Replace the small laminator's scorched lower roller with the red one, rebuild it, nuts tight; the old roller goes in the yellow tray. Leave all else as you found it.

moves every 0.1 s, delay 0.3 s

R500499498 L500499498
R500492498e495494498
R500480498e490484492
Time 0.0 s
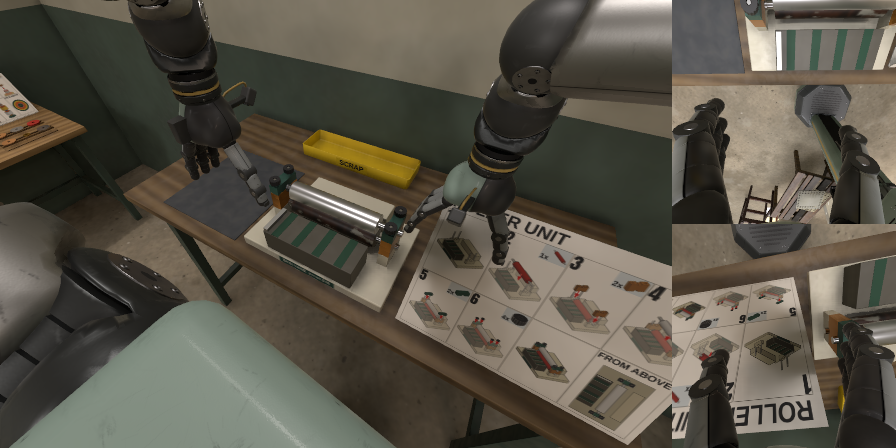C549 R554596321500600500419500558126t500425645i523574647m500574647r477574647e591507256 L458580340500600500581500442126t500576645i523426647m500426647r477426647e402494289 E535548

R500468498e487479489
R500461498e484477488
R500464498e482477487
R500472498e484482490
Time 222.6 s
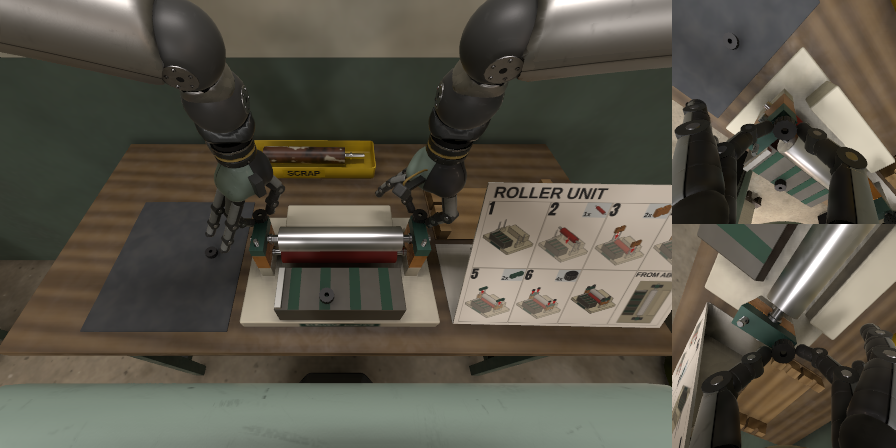C555 R544609325500600499427501568028t500476645i523588639m500522647r477588640e607512293 L468608325500600500569500573028t500524645i523410639m500479646r477414642e407503293 E500555

R500499499500449500500i500506496r500507494e496493498 L500500499500449500500i500496497r500492493e499507504
R500499499500448501500i500505496r500505496 L500500499500448500500i500495495r500492494
R500499499500449500500i500505496r500502498 L500499499500449500500i500495495
R500499499500450500500t500501500m500498500r500503497e495493499 L500499499500450500500t500499500i500496496m500501500e499506504
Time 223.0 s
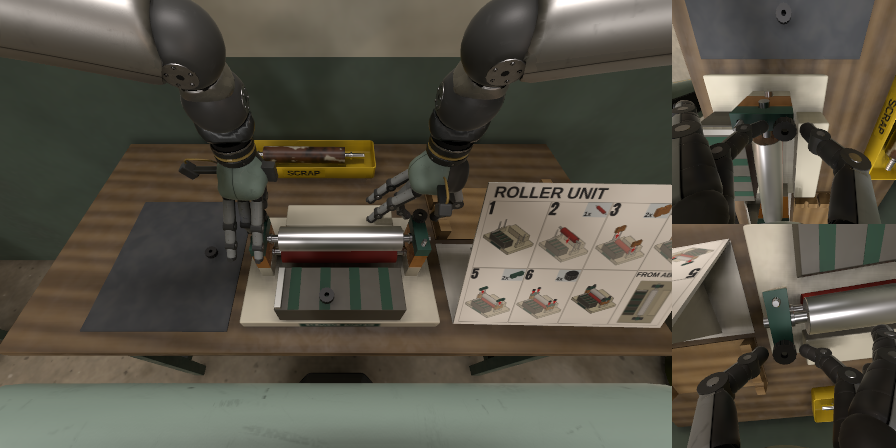C555 R544609325500600500400500498035t500473645i523597634m500526647r477599633e606510292 L467608325500600500499500600036t500528645i523403634m500474646r477404634e405507295 E500555

R500500499500449500500t500505500m500495500 L500499499501449500500t500495500m500505500
R500500498500452501500m500495500 L500499499501452500500
R500499498500470500500m500495500e497496499 L501500499500470500500m500505500
R500499499500490500500t500501500m500497499 L500500499500489500500t500499500m500501500
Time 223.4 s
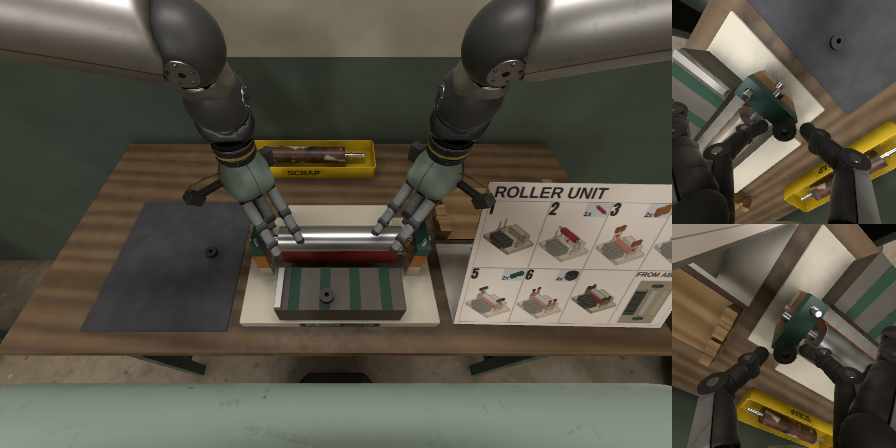C555 R544609325501600500430500429035t500473645i523602629m500525647r477599632e604507291 L468607325500600500429500571035t500528645i523398630m500474646r477398630e404509296 E500555

Rt500508498i500497503m500487496r500502498 Lt500494499i500501502m500509498r500501501
Rt500514495i500494505m500477491r500499501 Lt500499500i500499500m500501500r500499499
R500499499501503500500t500510497m500484494r500495504 L500499499500504500500t500498499m500504499r500499500
R500499499501521500500t500506498i500494505m500489496r500493505 L500499499500522500500t500491497i500504503m500515495r500504503e504495499
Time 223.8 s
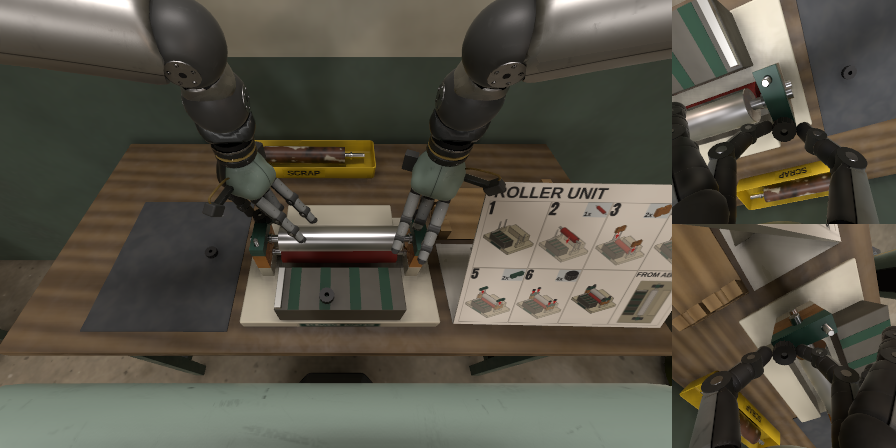C555 R544609325500600500460500408026t500477645i523602629m500521647r477599632e603505290 L468608325500600500408500540027t500523645i523398629m500479646r477398630e403511297 E500555

R500499499500541500500t500505499i500494505m500490497r500493505 L500499499500541500500t500484494i500507506m500525489r500506505
R500499500500550500500i500493505r500494504e501506504 L500499499500549500500t500483494i500508506m500525489r500509507
R500499500500552499500t500506498i500493505m500488496r500494504 L500499499500552500500i500506504r500506504
R500499500500551499500t500507498m500486495r500494503 L500499499500552500500t500486495i500504503m500520491r500503502e506492498
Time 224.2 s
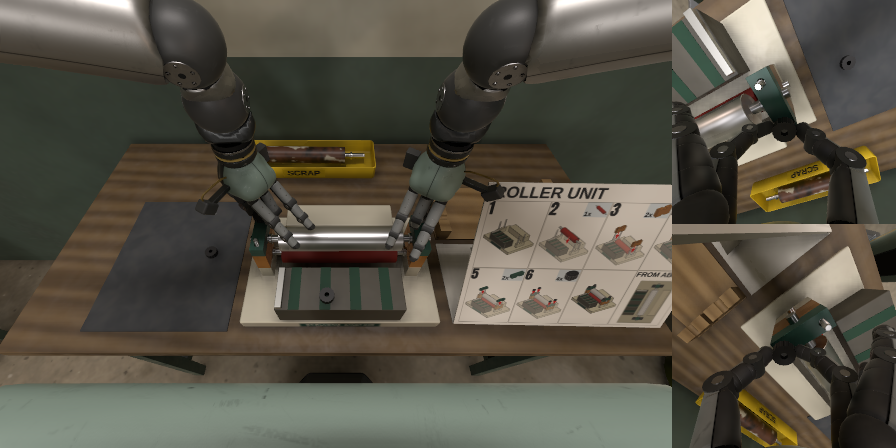C555 R544609325500600501441501419023t500479644i523596634m500519646r477593637e604506290 L468608325500600500419500559022t500521644i523401632m500481646r477400632e403510296 E500555

R500499500500552500500t500508497i500495503r500496503 L500499499500552501500t500488496i500501501m500518493r500501501
R500499500500552500500t500510497m500483494r500496502e502506503 L500499499500551501500t500489497m500517494
R501499500500552500500r500497502 L500499499500552500500t500490497m500516494
R501499500500551499500i500496502r500500499 L499499499499551500500i500501500m500515495r500499499
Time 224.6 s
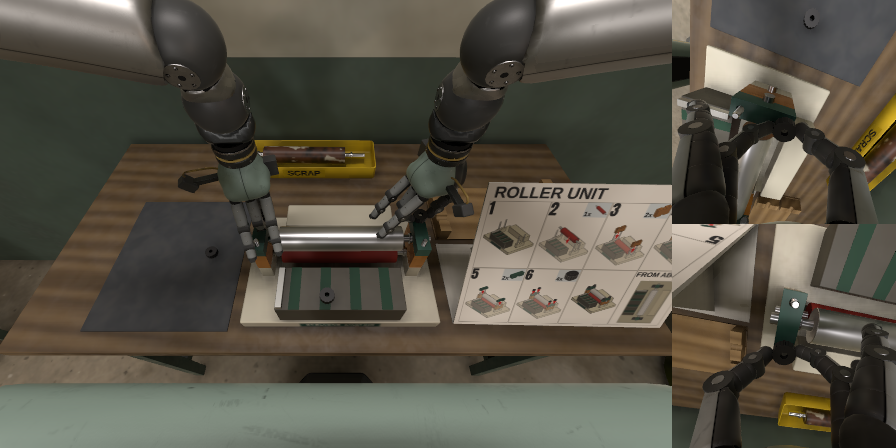C555 R544609325501600500401501483023t500479645i523589640m500519646r477586642e605508292 L468608325500600500484500599021t500521644i523412640m500482646r477412641e405508295 E500555

R501499500500552499500t500507498i500498501m500488496r500501500e501506503 L500499499499552500500t500493498i500501500m500511496e505492497
R501499500500551500500t500502499i500500501m500496499 L500499499500551500500t500497499i500499500m500504499
R501499500500548500500t500500499i500502499m500501500 L500499498500548500500t500501500m500499500
R501499500500531500500t500499500 L500499498500530500500r500501501
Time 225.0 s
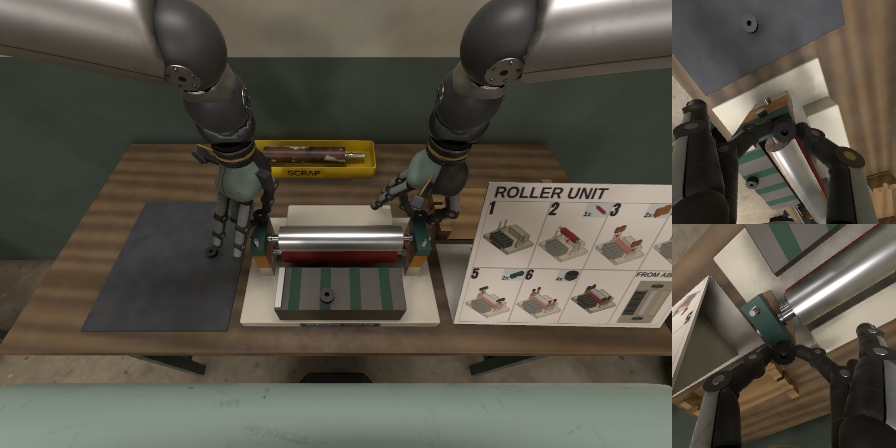C555 R544609325500600499418501557022t500479645i523585642m500519646r477584643e607512293 L468608325500600500558501582022t500521645i523412640m500482646r477412640e406505294 E500555

R501499499500507499500m500501500r500500499e498498501 L500499499500507500500m500499500r500502502
R500499499501480500500m500501500r500499500 L500499499500480500500t500501500r500501501
R499499498501459500500t500498500m500503500e496494499 L499499498501459500500t500503500m500498500e499505503
R499499498500450500500t500496500i500506496m500505500r500502499 L499500498501450500500t500505500i500496498m500495500r500495496
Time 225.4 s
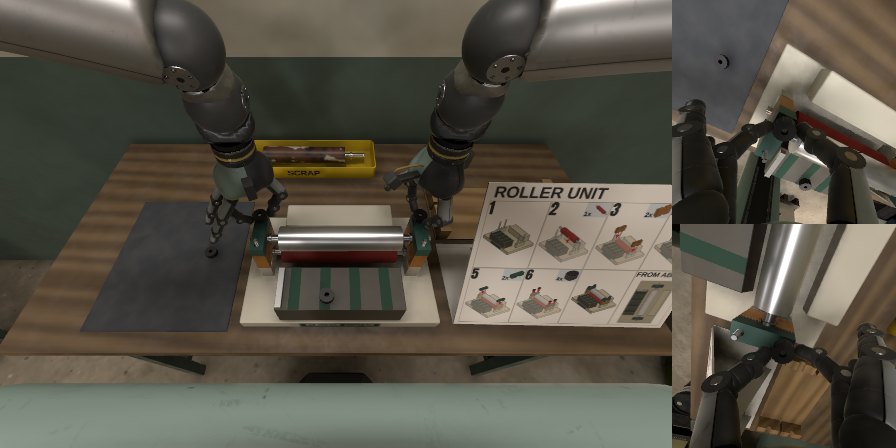C555 R544609325500600499461501592026t500477645i523586642m500520647r477585643e608514293 L467608325500600500592500540025t500523645i523410639m500480647r477411640e407502293 E500555

R499499499500448500500i500511493r500512492e495493499 L500499499500449500500i500492494r500490493
R500500499500449501500t500497500i500511492r500518488 L500499499500449500500i500491493m500496500
R500500499500448500500i500510492 L501499499501448500500i500496497e499506504
R500499498500449500500i500507494 L501500499501449500500i500496497r500496497
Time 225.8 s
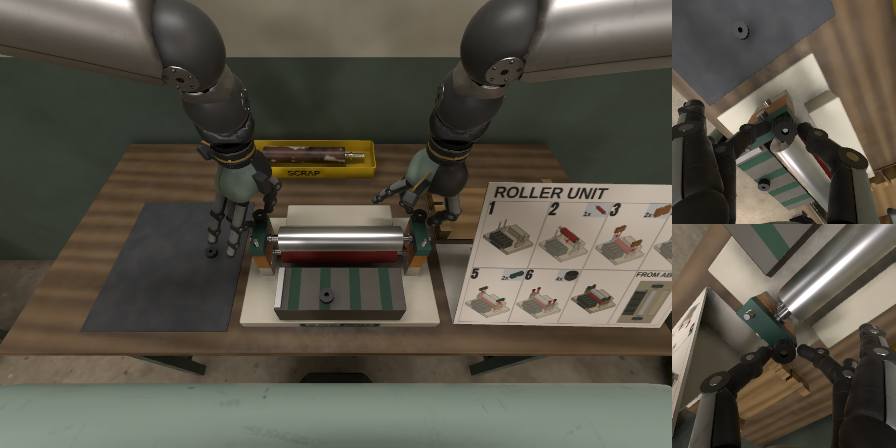C555 R544609325500600500416500554031t500475645i523588640m500524647r477581645e607512293 L467608325500600500554500584031t500526645i523408638m500477647r477411640e406504294 E500555

R500499498500448500500e495492498 L501500499500448500500i500496497r500496497
R500499499500449500500i500503497r500504496 L500500499500449500500i500496496r500496497
R499499499500448501500t500502500i500502498m500498500r500506495 L500499499501449500500t500499500i500495496m500502500r500494494e498506503
R500499499500448501500t500505500m500495500 L500499499501448500500t500495500m500505500
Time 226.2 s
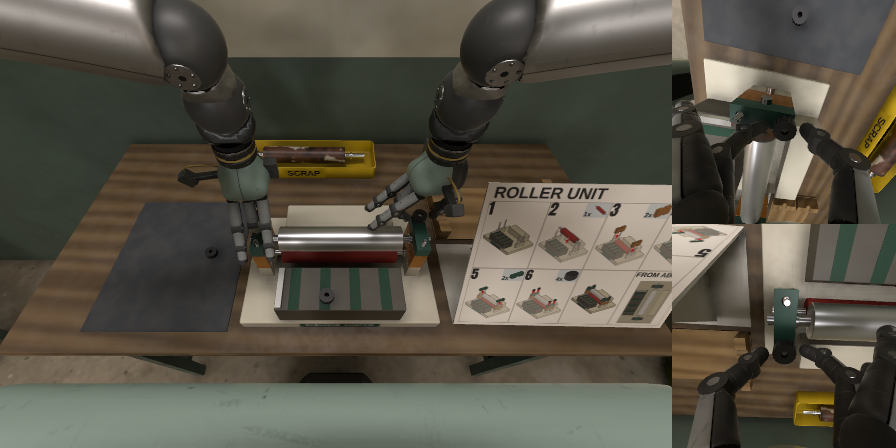C555 R544609325500600500402500479035t500473645i523600631m500526647r477597634e605509292 L468608325500600500479500598036t500527645i523403634m500474647r477404635e405507295 E500555

R501500498500453500500e496493498 L500499499500453500500m500505500e498505502
R500499498501470500500t500505500m500495500 L500499499500470500500t500495500m500505500r500498498
R500499499t500503499i500500501m500495498r500501499 L499499499500490500500t500498500m500503499
R500499499500499500500t500509497i500497503m500486495r500498501 Lt500492498i500500499m500513496r500501501
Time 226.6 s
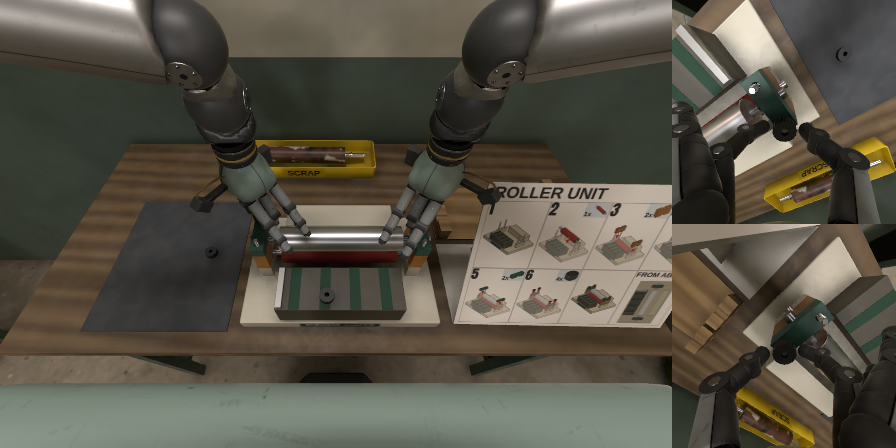C555 R544609325500600500445500417030t500475645i523602629m500523647r477601631e604507291 L468608325500600500417500556031t500526645i523400632m500477647r477399630e404510296 E500555

Rt500515494i500494505m500477490r500495504 L500500499500500500500t500485495i500503503m500523491r500503503
Rt500517494i500494505m500474489r500493506 Lt500482493i500506505m500527488r500506505
R500499499500503500500t500516494i500494505r500494504 L500499499500504500500t500485494i500507505m500523490r500506505
R499499499500521500500t500516494i500494505m500474489r500496503 L500499499500522500500t500487495i500507505m500520492r500506505
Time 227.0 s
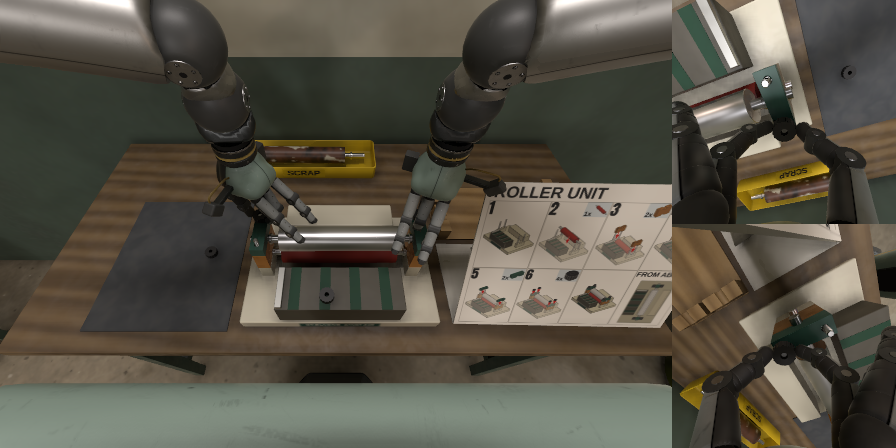C555 R544609325500600500460500408024t500479644i523601630m500520646r477599632e603505290 L468608325500600500409500540023t500522645i523400632m500481646r477398629e403511297 E500555

R499499500500541500500t500511497i500493505m500482494r500496503 L500499499500541500500t500489496m500518493r500506505e503495499
R500499500500550500500t500508498i500493505m500487496r500494504 L500499499500550500500t500490497i500507504m500517494r500507505
R500499500500552499500t500509497i500493504m500485495r500497502e501505503 L500499499500551500500i500506504m500516494r500507504e504493498
R500499500500552499500i500493504m500484494 L500499499500552500500t500491497i500506504m500515495r500507504
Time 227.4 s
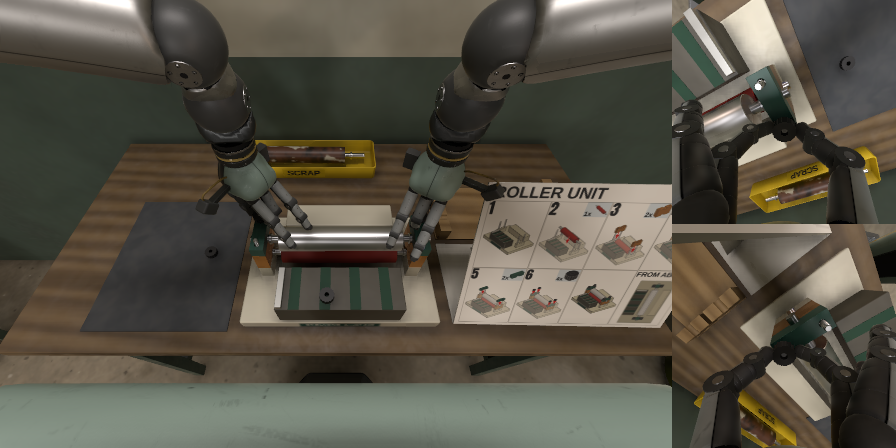C555 R544609325500600500441500419022t500480644i523594636m500519646r477592638e604506291 L468608325500600500420500559021t500521644i523408638m500482646r477405635e404511297 E500555

R500499500500551499500r500499500 L500499499500552500500i500505503m500514495r500507504
R500499500500552500500i500495503r500499500e502506503 L500499499500552500500t500491497i500502501m500513495r500507504e504493498
R500499500501551500500 L500499499500551500500t500492498m500513496r500507504
R500499499501552499500t500508497i500496502m500486495r500496502 L500499499500552500500i500501500m500512496r500506503
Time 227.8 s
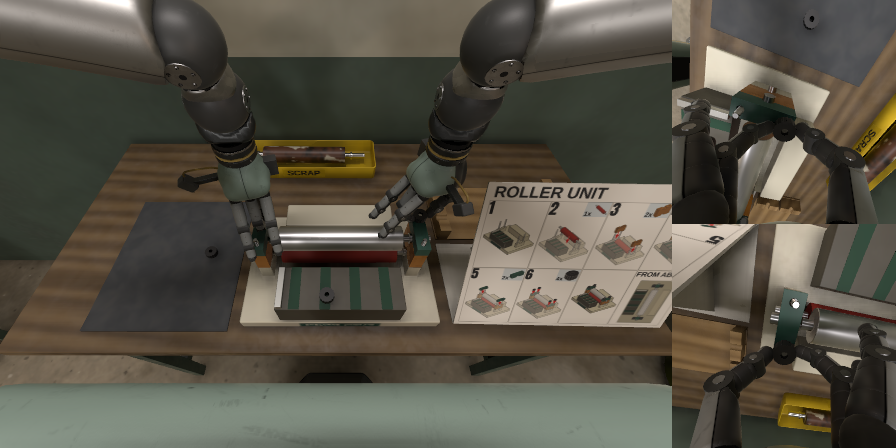C555 R544609325501600500401501483022t500480644i523586642m500519646r477588641e605508292 L468608325500600500484500599022t500521645i523414642m500482646r477413640e405508296 E500555

R500499499500551500500t500506498i500498501m500490497e501506503 L500499499500550500500t500494498m500509497r500503501e506493497
R501499500500551500500t500502499i500501500m500497499r500499501 L500499499500550500500t500498499i500501500m500503499r500499499
R501499500500548500500t500501500i500502499m500501500r500502499 L500499498500548500500t500501500i500499500m500500499r500496498
R500499499500531500500t500499500i500502499 L500499498500531500500m500499500
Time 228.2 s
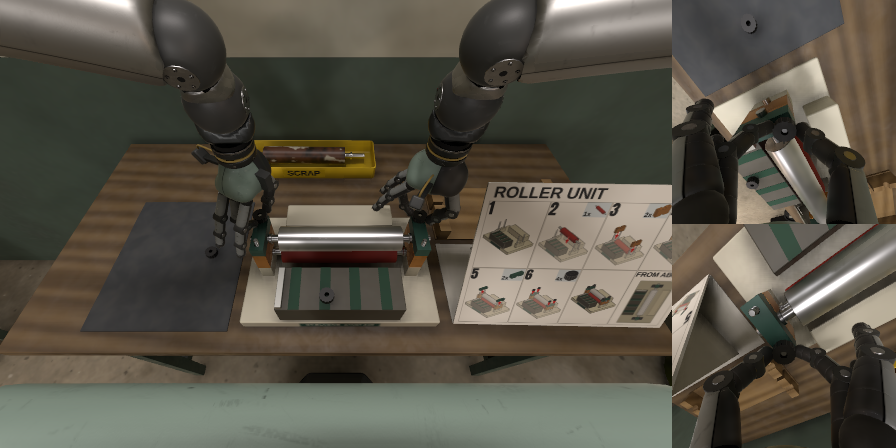C555 R544609325501600500418501557022t500479644i523581644m500519646r477585642e606512293 L467608325500600500558500581022t500521645i523417643m500481646r477420644e406505294 E500555

R499499499500507500500m500502500 L499499499500508500500t500501500
R499499498500480500500t500499500e496495500 L499499499500480500500t500501500m500499500e502501502
R499500498500459500500t500497500m500503500 L499499499500459500500t500503500m500498500
R499500498500450500500t500496500m500504500 L500500498500450500500t500505500i500494496m500495500r500493496
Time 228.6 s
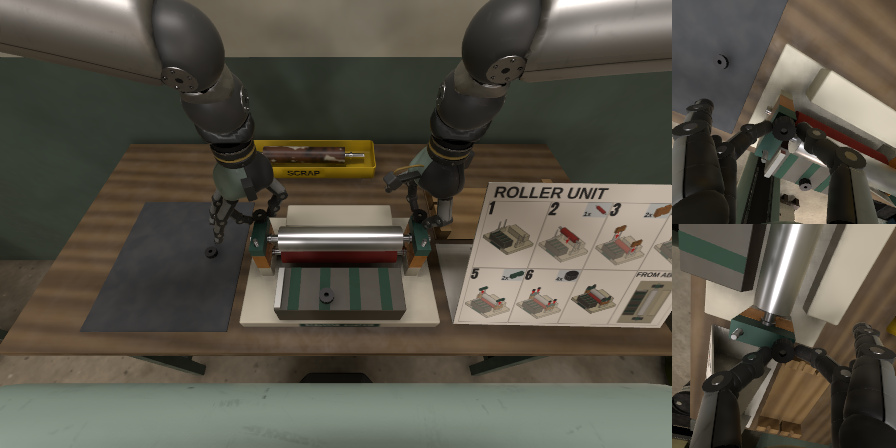C555 R544609325500600500460500592025t500478645i523583643m500520646r477586642e607514293 L467608325500600500592500539026t500523645i523416643m500479646r477418643e407503293 E500555

R500499499500449500500e496494498 L500500499500449500500t500504500i500488492r500488493e498508504
R500499499500449500500i500506497m500503500r500505497 L500500499500449500500i500486491r500485490
R500499499500448501500i500511493r500510493e496493498 L501499499501448500500i500490492r500488491
R500499499500449501500t500499500i500514490r500511492 L501499499501449500500i500493494r500492493
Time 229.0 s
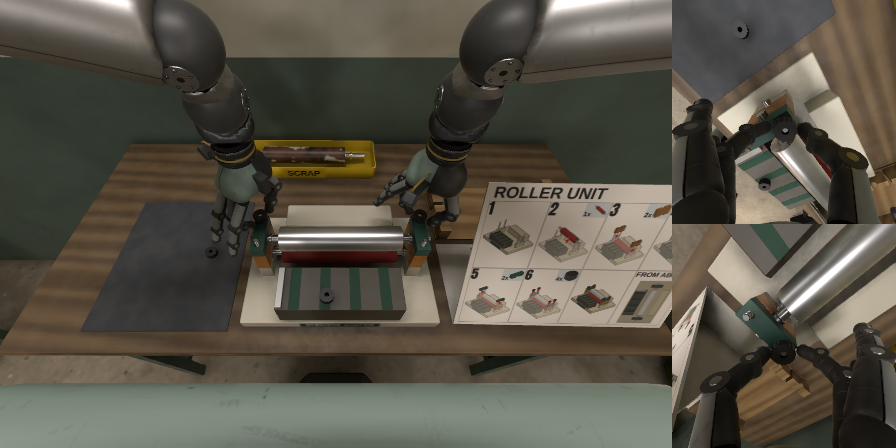C555 R544609325500600500416501554031t500475645i523583643m500523646r477586641e607512293 L468608325500600500554500584032t500526645i523414642m500476647r477414641e406504294 E500555

R500499498501449500500m500501500r500511492 L500499499500449500500r500495496e499506504
R500500498501449500500r500508494 L500500499500449500500r500497497
R500499499500448500500t500502500i500510492m500499500r500506495e495493498 L500500499500448500500t500498500i500493494m500502500r500498498
R500499499500449500500t500505500m500496500 L500499499500449500500t500495500m500505500r500499499
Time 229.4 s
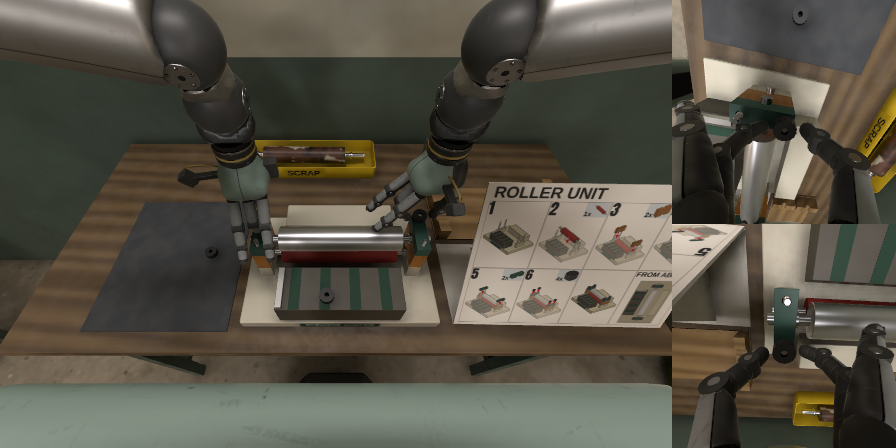C555 R544609325500600500402500479034t500473645i523592638m500525646r477595635e605509292 L468608325500600500479500598036t500528645i523404635m500474647r477400631e405507295 E500555

R500499499500452501500 L499499499500452500500e499505503
R500499498500470500500t500505500m500496500 L500499499501470500500t500495500i500497497m500505500
R500499498500489500500t500501500i500502498m500499500r500501499 L501499499501489500500t500497499i500499499m500504499r500500501
R500500499t500506498i500500499m500491497r500500499 Lt500491497i500501501m500514495r500503503
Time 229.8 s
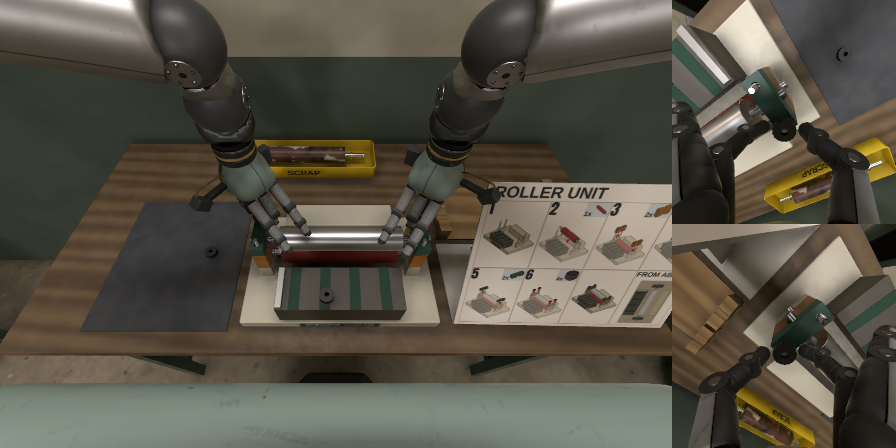C555 R544609325500600500444500417031t500475645i523600632m500524646r477602630e604506291 L468608325500600499417501556031t500525645i523399631m500477647r477398629e403510296 E500555

Rt500513495i500497502m500481493r500497502 Lt500484494i500504503m500524490r500506505
R500499499500504500500t500520492i500495504m500472487r500495504 L500499499500504500500t500482493i500506505m500526489r500506505
R500499499500522500500i500494504m500473488r500494504 L500499499500522500500t500482493i500507505r500506505
R500499499500541500500t500517493i500496503r500496503e500504502 L500499499500541500500t500483494i500506505m500524490r500506505
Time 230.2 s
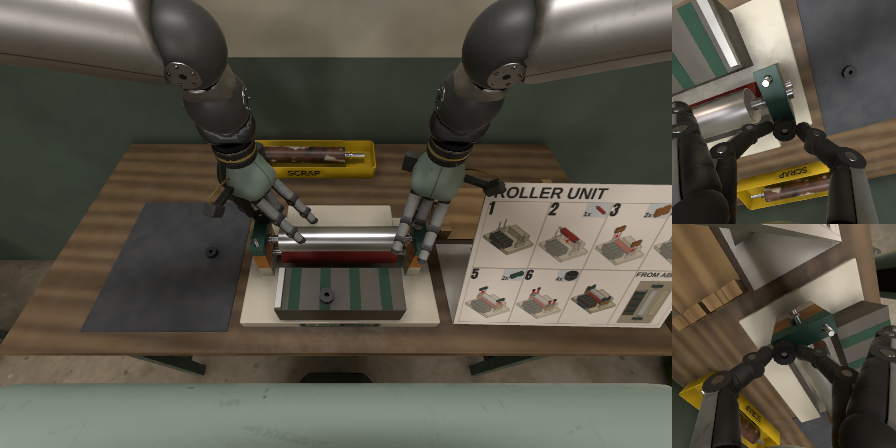C555 R544609325500600500460500408023t500479644i523600632m500520645r477600632e604506290 L468608325500600500408500540024t500522645i523400631m500481646r477398630e403511297 E500555

R500499499500549499500t500516494i500497502m500476490r500497502 L500499499500549500500t500484494i500507505m500523490r500507505
R500499499500552499500t500514495m500478491 L500499499500552500500t500485495i500507504m500522491r500507505e506492498
R500499500500552500500t500513495m500479492 L500499499499552501500i500505503m500521492r500507504
R500499500500552500500i500501499m500481493r500501499 L500499499500552501500t500486495i500504502r500507504
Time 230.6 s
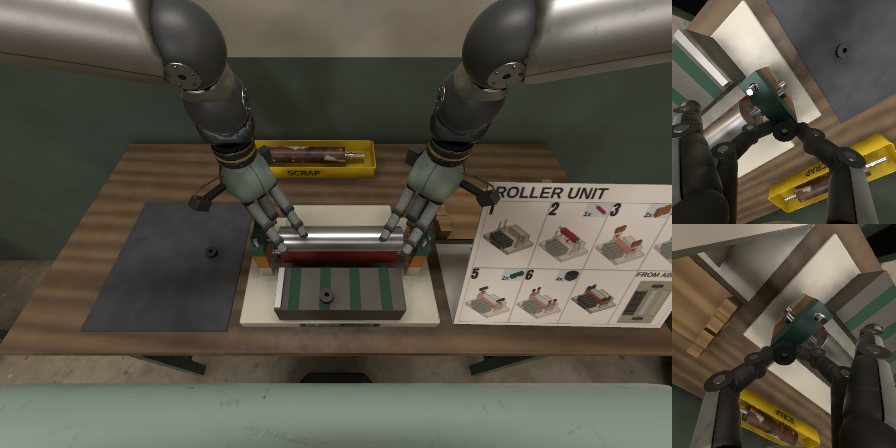C555 R544609325500600500427500432020t500481644i523590640m500518645r477589640e604506291 L468608325500600500432500573022t500521644i523407637m500481646r477406636e403510296 E500555

R500499500500551499500t500512496e500505503 L500499499500551500500i500505503m500520492r500506503e503494497
R500499500500551499500m500482493 L499499499500551500500t500487496i500505503m500519493r500506503
R500499500501552499500t500511496 L499499499500551500500i500505502r500506503
R501499500501552500500t500508497i500504498m500487496r500504498e502506503 L500499499500552500500t500491497i500502501m500514495r500503502e505492498
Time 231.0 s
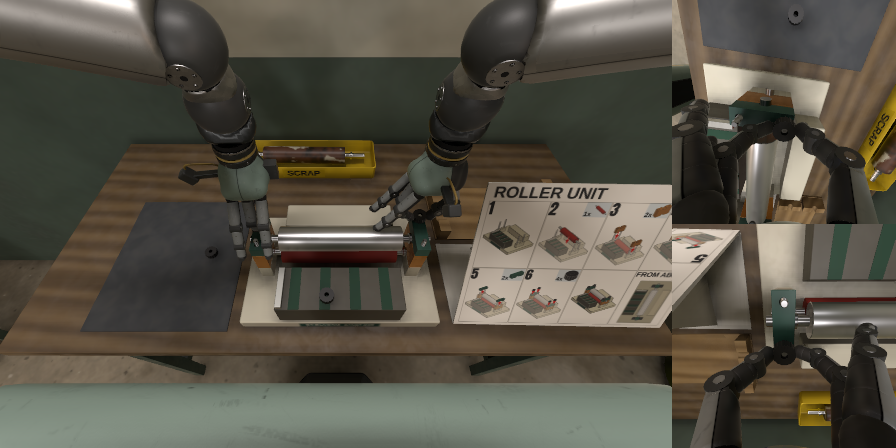C555 R544609325500600499400500503021t500481644i523586642m500519645r477586642e606510292 L467608325500600500503500600022t500521644i523414641m500481646r477414641e405507295 E500555

R501499500500552500500t500503499i500502499m500496499r500502499 L500499498500552500500t500497499i500499499m500505499r500499499
R501499500500548500500t500500499i500501500m500501500r500501500 L500499498500548500500t500500499i500497499m500499500r500496498
R501499500500530499500t500499500 L500499499499530500500t500500499i500497499
R501500500500507500500m500501500e497499500 L500499499500507500500t500500499m500499500
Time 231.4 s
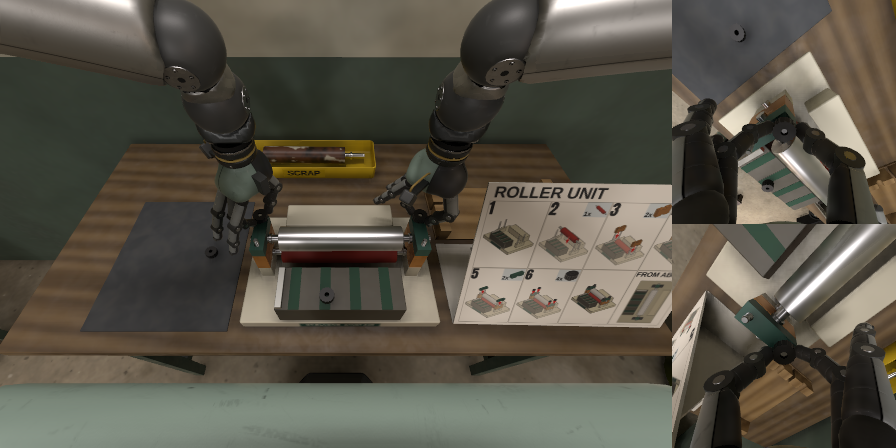C555 R544609325500600500431500572021t500480644i523585642m500519646r477585642e607512293 L468608325500600500573500569023t500522645i523419644m500481646r477419644e407504294 E500555

R500499499500480500500i500499501m500501500r500499501 L500499499501480500500t500501500m500499500e501502501
R499499498500459500500t500497500i500502499m500503500r500502499 L499499498500459500500t500503500m500497499
R499499498500450500500t500495500m500504500 L499499498500450500500t500504500m500496499
R500500499500448500500t500496500i500503498r500503498e496494499 L500500499500448500500m500497500e498507504
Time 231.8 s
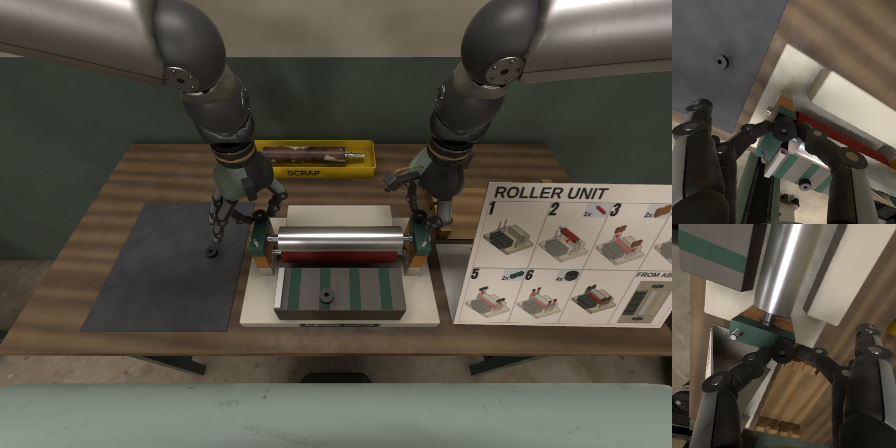C555 R544609325500600500456500590025t500478645i523585643m500520646r477585643e607514293 L467608325500600500590500544026t500523644i523415642m500479646r477416642e407503293 E500555

R500499499500449501500t500497500i500508494r500508494 L501500499500449500500i500494496m500498500r500494496
R500499498500448501500i500506496m500502500r500506496 L501499499501448500500i500491494m500498501r500488492
R500499498500448500500t500499500i500512491r500512491e495493499 L500499499501448500500t500501501i500491494r500487491e498507504
R499499499501449500500i500510493r500510493 L500500499500449500500i500490493r500489492
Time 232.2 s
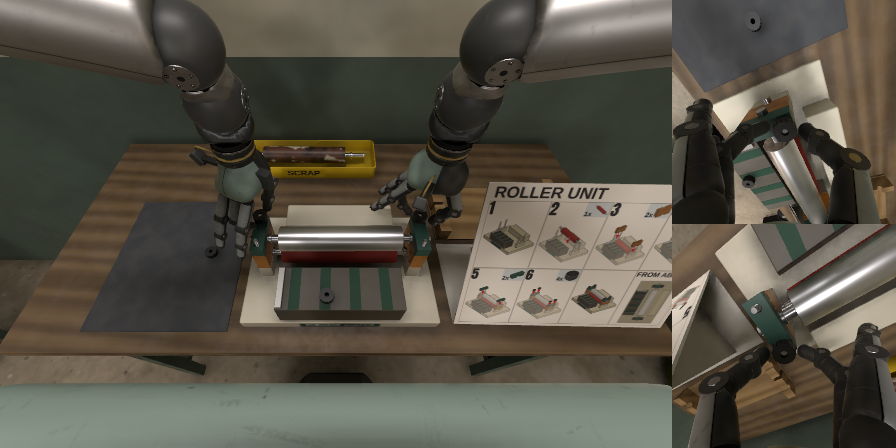C555 R544609325501600500407501536032t500474645i523587641m500524646r477587641e606511293 L467608325500600500537500593033t500526644i523415642m500476646r477416642e406505294 E500555

R499499499500449500500t500499500i500506495r500506495e495493499 L500500499500448500500i500491493r500492494
R500500499500449500500t500501500i500508493m500500501r500508493 L500500499500449500500t500499500i500492493m500502500r500494495
R500499499500448501500t500504500i500506495m500496500r500506495e496493497 L500499499501449500500t500495500m500505500e499505503
R500499498500453501500 L500499499501453500500
